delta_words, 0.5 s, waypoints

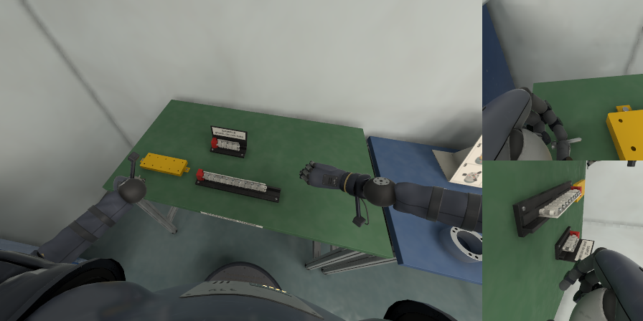R 251 540 344, 3 64 77, -100 0 4, 25, tips 15 19 124, 15 74 125, 7 44 74, -10 40 66, -22 39 59. L -418 624 360, 2 83 56, 100 0 -3, 0, tips 18 -36 106, 19 -51 108, 6 -43 69, -10 -41 61, -21 -40 55. Base. Head 7 54. Camera 651, 0 81 59, 100 0 0

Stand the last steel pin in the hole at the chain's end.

R right 0 ccw 1 open 1t500500500i500501500m500500499r500500499l500500500 L right 21 up 23 near 1 tipnear 5 cw 9 tipleft 1t500498499i501503498m500500500r500501500l500501500 B500500500 E499500
